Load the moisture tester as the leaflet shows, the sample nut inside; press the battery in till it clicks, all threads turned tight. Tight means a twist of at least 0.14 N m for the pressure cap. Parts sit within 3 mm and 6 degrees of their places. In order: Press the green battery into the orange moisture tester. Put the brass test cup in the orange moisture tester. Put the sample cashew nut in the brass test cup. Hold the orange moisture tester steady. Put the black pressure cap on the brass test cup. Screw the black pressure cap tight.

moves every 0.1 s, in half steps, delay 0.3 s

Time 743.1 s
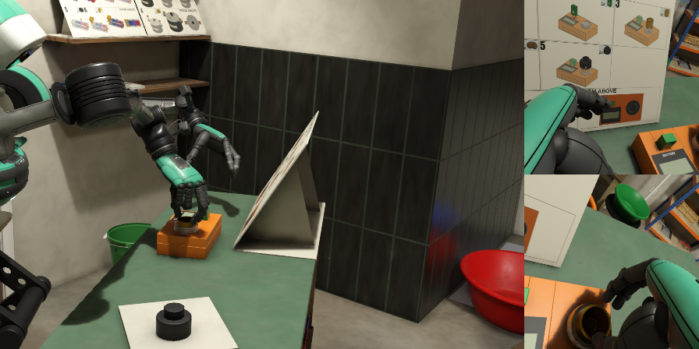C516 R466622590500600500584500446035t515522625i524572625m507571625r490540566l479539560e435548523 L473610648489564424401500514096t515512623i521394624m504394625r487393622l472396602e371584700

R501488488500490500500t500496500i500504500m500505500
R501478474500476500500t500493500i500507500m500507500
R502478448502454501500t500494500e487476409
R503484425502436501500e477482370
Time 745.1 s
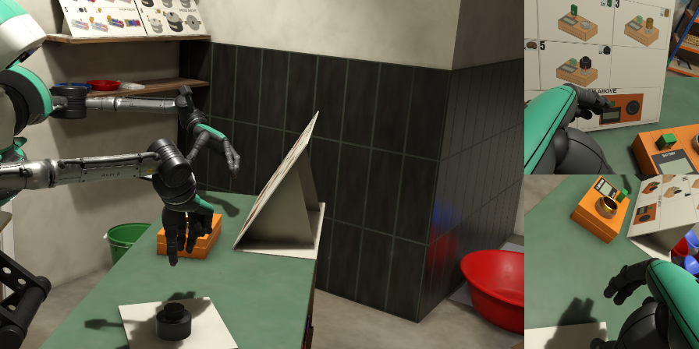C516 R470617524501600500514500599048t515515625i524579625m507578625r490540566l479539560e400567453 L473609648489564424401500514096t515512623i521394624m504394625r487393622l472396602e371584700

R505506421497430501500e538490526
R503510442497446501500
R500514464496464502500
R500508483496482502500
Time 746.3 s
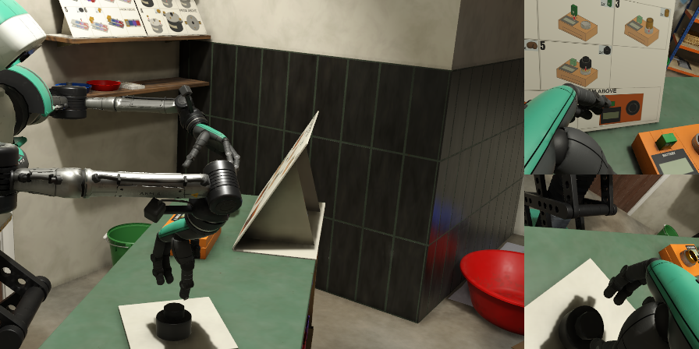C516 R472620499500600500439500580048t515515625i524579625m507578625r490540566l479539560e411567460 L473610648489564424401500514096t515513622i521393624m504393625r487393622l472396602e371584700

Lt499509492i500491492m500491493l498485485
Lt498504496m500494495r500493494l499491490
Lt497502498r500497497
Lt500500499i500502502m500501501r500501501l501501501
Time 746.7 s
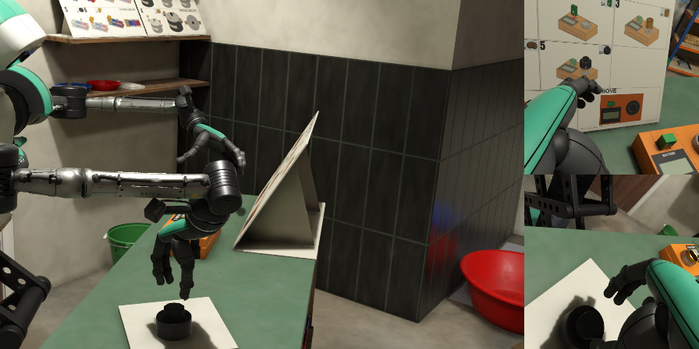C516 R472620499500600500439500580048t515515625i524579625m507578625r490540566l479539560e411567460 L473609648489564424401500514096t516534609i521373609m504374612r487374609l471383593e371584700

R500506500 L498508489t501494505i500506505m500505504r500505504l502505505
R500516500 L495520475t501490508i500506505
R500530500 L493538454i500507505m500505504r500505504
R498540499 L491552436t500499502i500505504m500505504r500504504
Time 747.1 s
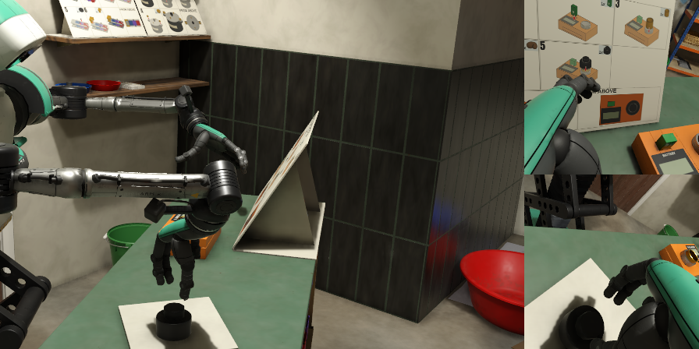C516 R472620499500600500439500580048t515515625i524579625m507578625r490540566l479539560e411567460 L473610648489564424401500514096t514536607i521371609m504371610r487371606l471379589e371584700

R498540499 L489562424t500501500r500504503l499498498
R498530499 L488564422498500499500t500500499
R500516500 L488558429t500499500i500501500
L490552437t500501499
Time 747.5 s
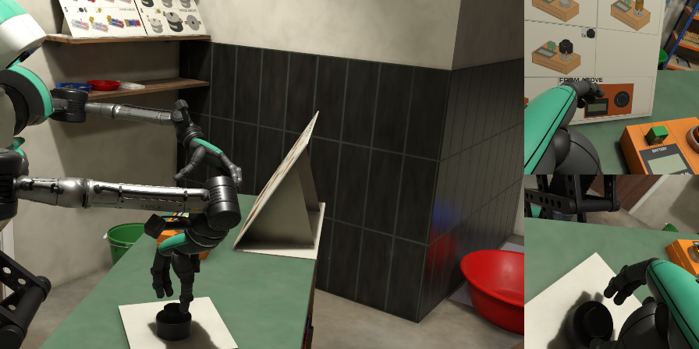C516 R472628499500600500439500580048t515515625i524579625m507578625r490540566l479539560e411569460 L471619636489564424401500514096t515528614i521379615m504378615r487377612l472385594e371586699

L492542448t500501500
L494530462
L496518478t500498501
hold
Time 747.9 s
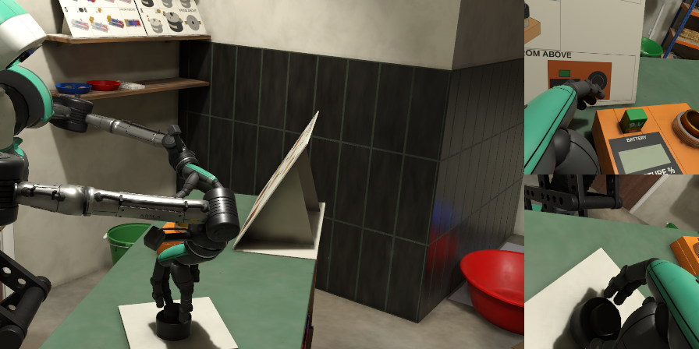C516 R472631499500600500439500580048t515515625i524579625m507578625r490540566l479539560e411571460 L469632621489564424401500514096t515528614i521381615m504379616r487379612l472385594e374591698

hold
hold
hold
hold
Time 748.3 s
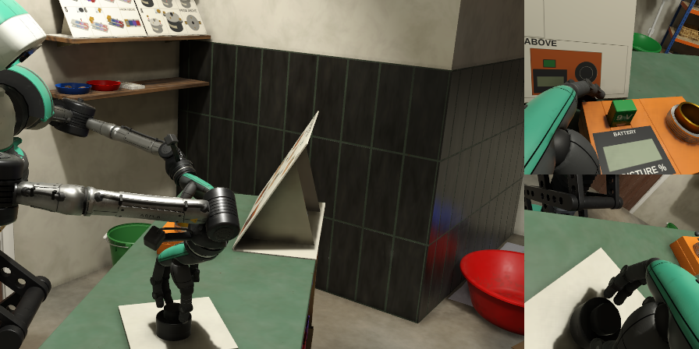C516 R472631499500600500439500580048t515515625i524579625m507578625r490540566l479539560e411571460 L469635617490564424401500514096t515526615i521381615m504379616r487379612l472385594e375594697

L501498503
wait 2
Rt500503500i500499500m500499500 Lt500499501m500501501l500501501
Rt500507500i500495500m500495500 Lt500495503i500503503m500505504r500504503l500505504
hold
Rt500505500i500495500m500495500 Li500505503m500505503r500504503l500505504
Rt500504500i500495500m500495500 Lt500501500i500507504m500506503r500504503l500504503
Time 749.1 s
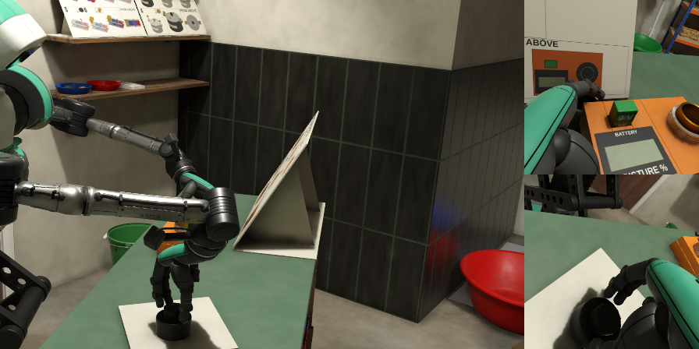C516 R472631499500600500439500580047t515516625i524578625m507578625r490540566l479539560e411571460 L469635618490564424401500514096t515526615i521381615m504379616r487379612l472386595e375594697

Rt500504500i500496500m500495500 Lt500503498m500505503r500504503l500504503
Rt500505500i500495500m500495500 Li500504503m500505503r500505503l500507504
Rt500500499i500496500m500499500 Li500499500m500504503r500505503
Rt500502499i500499500m500498499 Lm500505503r500505503
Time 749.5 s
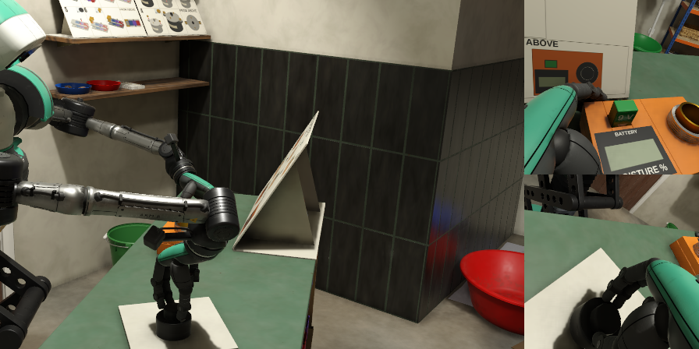C516 R472631499500600500439500580034t515523625i524572625m507572625r490540566l479539560e411571460 L469635618490564424401500514096t515522617i521386619m504386621r488384616l472392599e375594697

Rt501514497i499495499m499494498r500500498l500500498 Lm500505502r500505503l500499500
Rt502525493i498491497m499489496r500500497l500500497 Lt500498501i500505502m500501500r500506502l500499500
Rt503530490i498487496m499486495 Lt500489505i500511504m500504500r500503501
Rt503528490r500500497l501500497 Lt500479508i500516505m500507501r500504501
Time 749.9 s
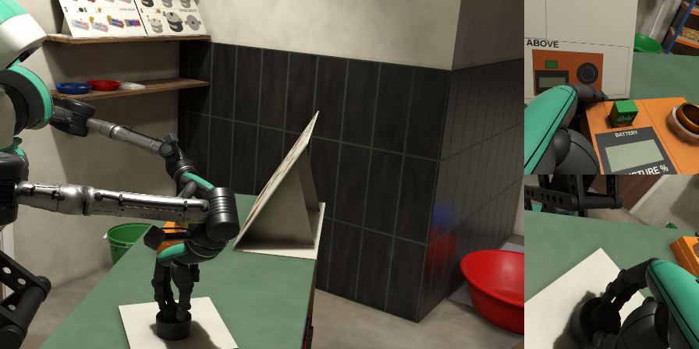C516 R472631499500600500439500580031t515523624i524569625m507569626r490540566l479539560e411571460 L469635618490564424401500514096t515525615i521387621m504391625r488390620l472398603e375594697

Ri498486496r500500497 Lt501476508i499517505m500509501r500505501
Rt502527491m500486495l501501498 Lt499482505m500510501r500507502
R500488500r500500497l500500498 Lt499483503i499520506m500515501l500502501
R499470502 Lt498481503l500503502
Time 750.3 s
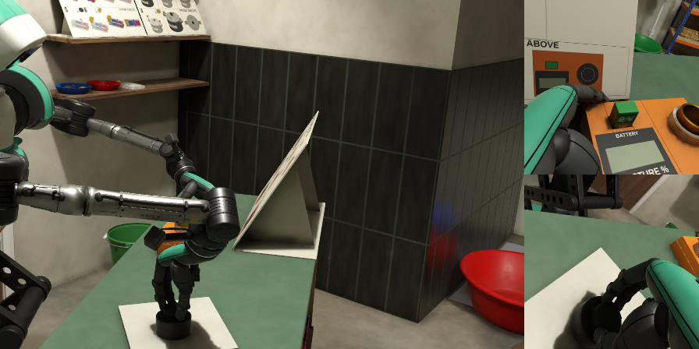C516 R472631499500600500439500580027t515527624i524569625m506569625r491540563l479539557e411571460 L469635618490564424401500513096t516517619i521391622m504393625r488393621l472397603e375594697

R499444509500496500500r499500497l500500498e501478503 Li499521506r501507502
R498424521499492502500
R498418542497486501500
R495428564500478500500r500501499l500501499
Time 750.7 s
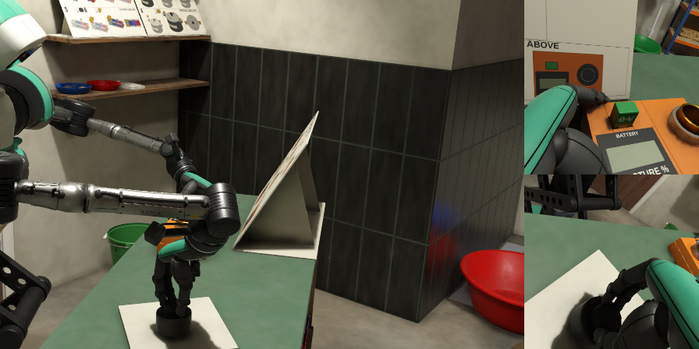C516 R472628499500600500439500580027t515527624i523569625m506569625r491540559l479539554e411570460 L469634618490564424401501514096t516514621i522391623m504394625r487393622l472399604e375594697

R495450586500470500500e539478539
R493472599500466500500e542476548 L495504497501502503500t498482503i498522506m501513501
R492488604500464500500r500501499l500501499e548482557
R492494604500464500500e549490563
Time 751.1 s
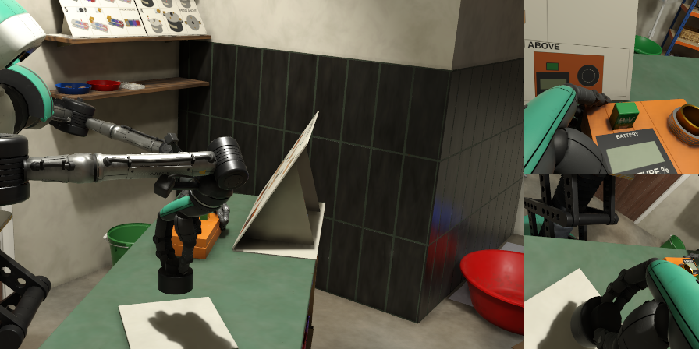C516 R471612508500600499431500572027t515527624i523569625m506569625r490540558l479540552e414564463 L469634618491564424401501513096t516514621i522391623m503394625r487394622l472402606e375593697

R492502604500464500500e549496570 L495504497
R494498605500464500500t501527490i499486496r500502499e546494578 Lt498483503i497522505m501513501r501507501
R492498604502464501500e542492584
R492502604502464501500e539498592
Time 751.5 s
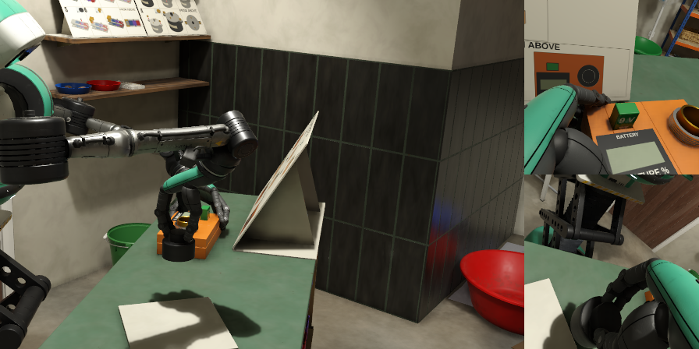C516 R469608530500600499414501551027t515527624i523569625m506569625r490541557l478541551e425561476 L469634618491564423401502513096t516514621i522391623m504395625r487394622l472402606e375594697

R492498604501464498500e534498599
R491500605501464498500e527504603
R492498604500464500500e518506612 Lt497484503r501507502
R493500602500464500500e508504619
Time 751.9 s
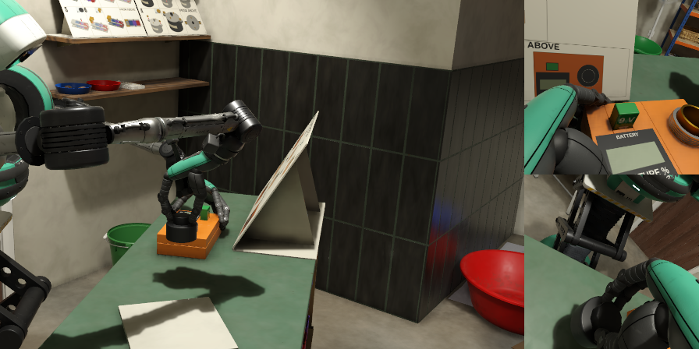C516 R468608553499600499403500526027t514527624i524568625m506569625r490543556l478541551e434559494 L469634618490564424401501513096t516515621i522393623m504395625r487395622l472402606e375594697

R494504598501466498500e499508618
R494506590499468497500e488508617
R493510570499474497500e482504597
R496512545501484498500e482496565
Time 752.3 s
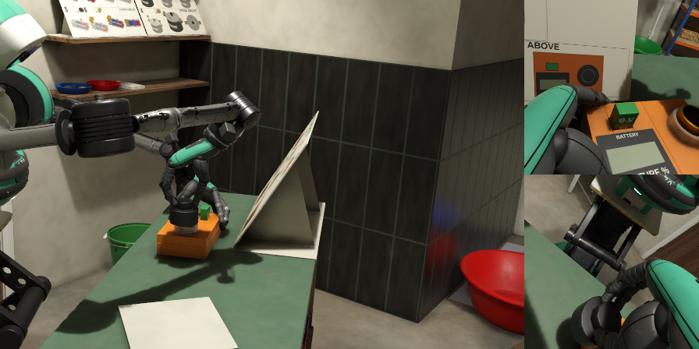C516 R466608576499600499400499498027t514527624i524568625m506569625r490543556l478541551e438560519 L469634618490564424401501513096t516515621i522393623m504395625r487395622l472402606e375594697

R499508523501492498500e488498535 Lt496485503m502514501
Re495498514
R500500500
hold
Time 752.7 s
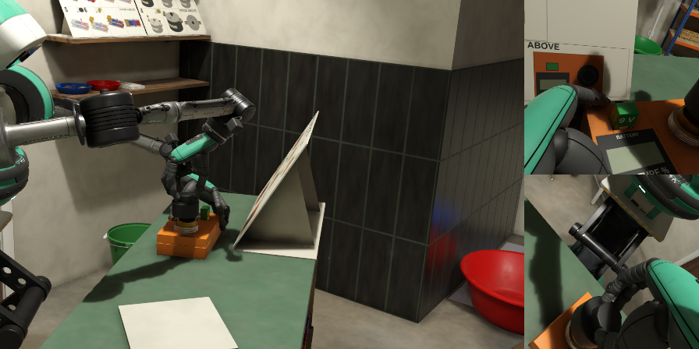C516 R465611592500600499402499479027t514527624i524568625m506569625r490543556l478541551e435561540 L469634618490564424401501513096t516515621i522393623m504395625r487395622l472402606e375594697

hold
R501504498502500501500
R503512495504500505500t503526491m500485494
R503520495
R499522497501500503500
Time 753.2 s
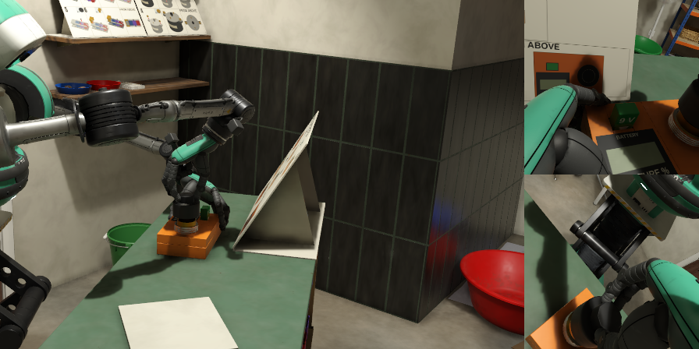C516 R465611593500600499402500478027t514527624i524568625m506569625r490543556l478541551e434561542 L469634618490564424401501513096t515515621i522393624m504395625r487395622l472402606e375594697

R497520501
R499518502
R500512500
Lt497484503i497520505r502508502
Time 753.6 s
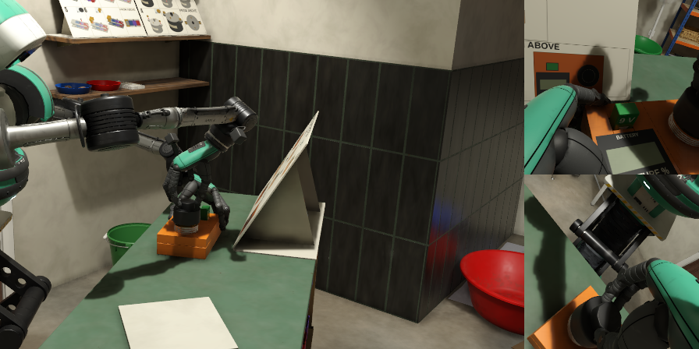C516 R466615593497600501402498478027t515527624i525568625m506569625r490543556l478541551e435564542 L469634618490564424401501513096t515515621i522393624m504395625r487395622l472402606e375594697

R498502499500516500500e509512480
R498502499500538500500e516520455
R499502497500566500500
R499502497500592500500
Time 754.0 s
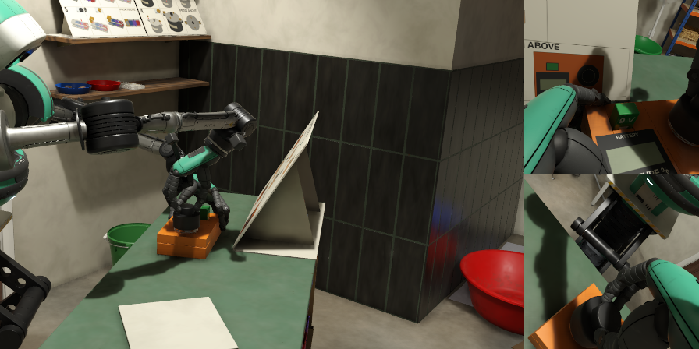C516 R466618593497600501403498478027t515527624i525568625m506569625r490543556l478541551e435566542 L469634618490564424401501513096t515515621i522392623m504395625r488395622l472402606e375594697

R497502498500604500500
R497502498502606501500e500492372
R497502498502608501500
R497502498502608501500e479474386
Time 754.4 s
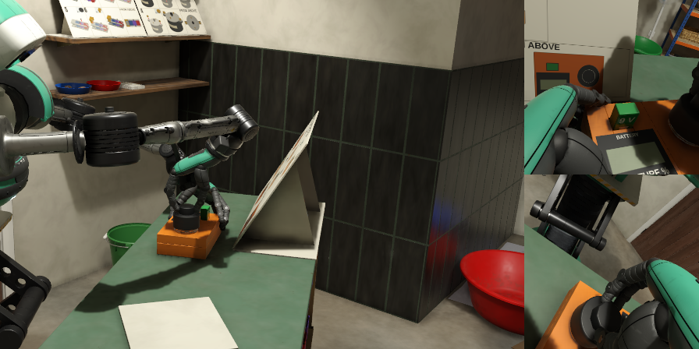C516 R466618593499600501403499524027t515527624i525568625m506569625r490543556l478541551e439568527 L469634618491564424401501513096t515515621i522392623m504395625r488395622l472402606e375594697

R497502498503608499500
R496502499503606499500e468442427
R496502499503596499500
R496502499503582502500e468412490
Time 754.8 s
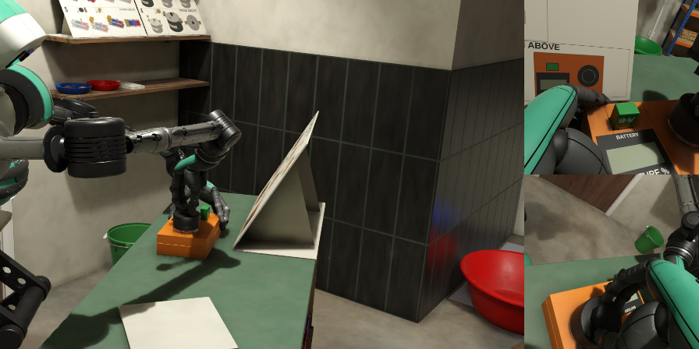C516 R466618592500600501449499586027t515527624i525568625m506569625r490543556l478541551e437565502 L469634618491564424401501513096t516515621i522392623m504395625r488395622l472402606e375594697

R494502501502574501500t504527491i497486496
R496502502500568500500
R496502502500564500500
R496502499500562500500
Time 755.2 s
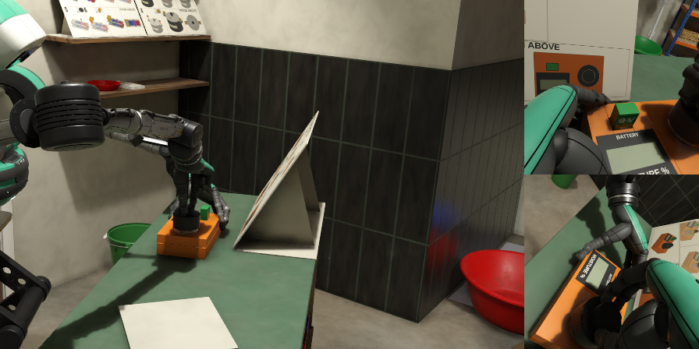C516 R465618593502600502518498598027t514527624i525568625m506569625r490543556l478541551e430549493 L469634618491564424401501513096t515515621i522392623m504395625r488395622l472402606e375594697

R496502499500564500500e467444560
R496502499500574500500e499494530 Lt498484503m501514502
R497502501500584500500e519518525
R499502502500594500500e533534537
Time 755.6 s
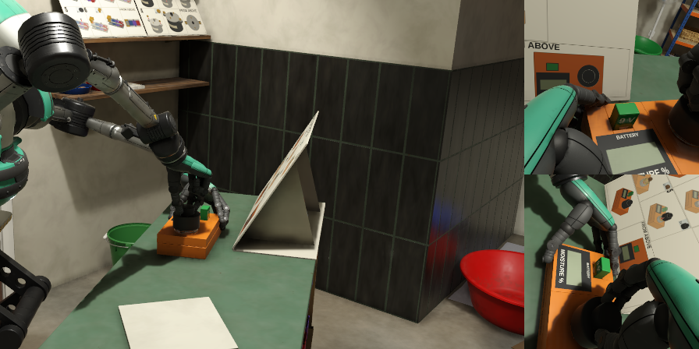C516 R465618593502600501562498578027t514527624i524568625m506569625r490543556l478541551e421527506 L469634618491564424401501513096t516515621i522392623m504395625r488395622l472402606e375593697

R499502502498602499500e546556546
R499502502498606499500e543560561
R500502500498608499500
R500502500498608499500
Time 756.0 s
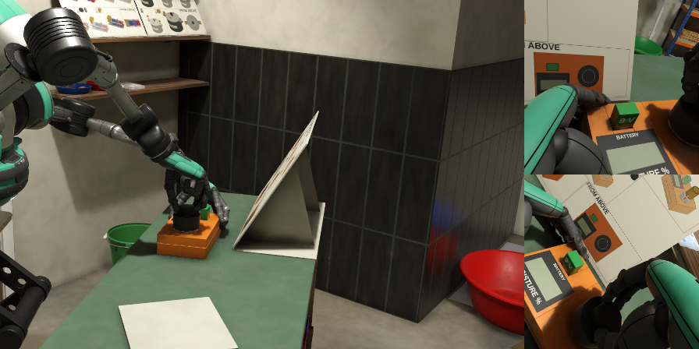C516 R465618593502600500596498528027t514527624i524568625m506569625r490543556l478541551e424529512 L469634618491564424401502513096t516515621i522392623m504395626r488395622l472402606e375594697

R501502503498608499500e516556579
R502502501500606500500e530592559
R502502501500604500500e529612546
R500502500498588499500
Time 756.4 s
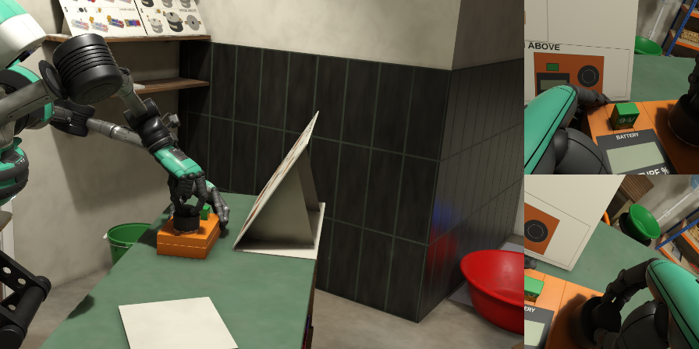C516 R465618593502600498587498450027t515527624i524568625m506569625r490543556l478541551e430539528 L469634618491564424401502513096t516515621i522392623m504395626r488395622l472402606e375594697

R500502500498566499500e495528540
R500502500500540500500t505527491
hold
hold
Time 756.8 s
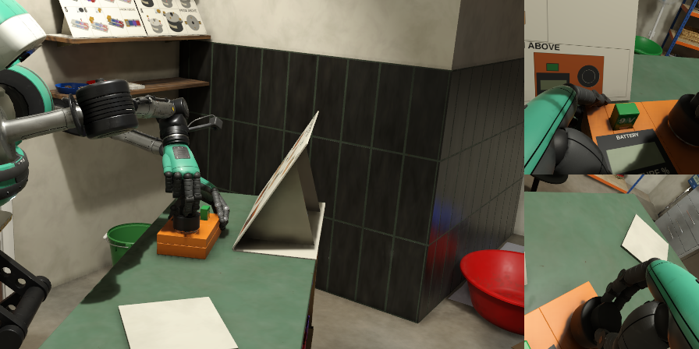C516 R465618593500600498530498405027t514527624i524568625m506569625r490543556l478541551e434558539 L469634618491564424401502513096t516515621i522392623m504395626r488395622l472402606e375593697

Rt504523493i498488497m500488496
Rt502510498i499495499m500495499
R500500500t500499500i500501500m500501500
R500500500500496500500t500499500i500501500
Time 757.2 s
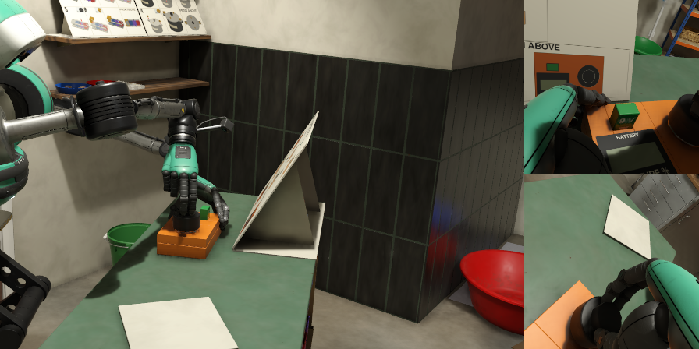C516 R465618593499600498513498401027t515526624i524569625m506569625r490543556l478541551e434558542 L469634618491564424401502513096t516515621i522392623m504395626r488395622l472402606e375593697

R498500499500478500500t500499500i500502500m500502500
R498502499500454500500t500498500i500502500m500502500e511504466
R498500499503426499500t500495500i500504500m500504500e518508445
R499498497504406501500t500491500i500506500m500506500r500499502l501498503e511476427
R498498496502396501500i500504500m500504500r500498506l501498505
R495498497502396501500t500497500r500498505l500499504
